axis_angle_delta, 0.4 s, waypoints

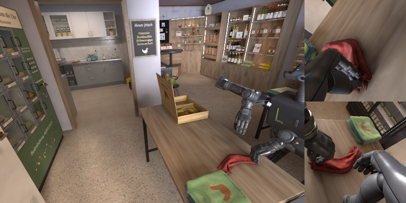R 423 -45 964, 0 0 -100, 81 58 0, 62, tips 15 8 124, 21 85 125, 4 85 125, -12 86 121, -28 88 109. L 413 71 818, 0 0 -100, -88 48 0, 0, tips 14 -37 126, 21 -52 126, 4 -51 125, -13 -47 122, -28 -49 109. Base. Camera 1169 528 1543, -23 -88 -42, -96 28 -6

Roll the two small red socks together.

right position: 0.3 -1.0 -0.1; rotation: 0.34 -0.32 0.88 2.6; gripper: 6.2; thumb: 0.0 -0.1 0.0; index: 0.0 -0.1 0.0; middle: 0.0 0.0 0.0; ring: 0.0 0.0 0.0; little: 0.0 0.0 0.0
left position: 0.2 0.0 0.5; rotation: 0.45 0.89 0.00 2.9; thumb: 0.4 -2.9 -1.2; index: -0.2 1.5 -0.6; middle: 0.0 0.6 -0.3; ring: 0.0 -0.1 0.0; little: 0.0 -0.1 0.0
base: 0.0 0.0 0.0
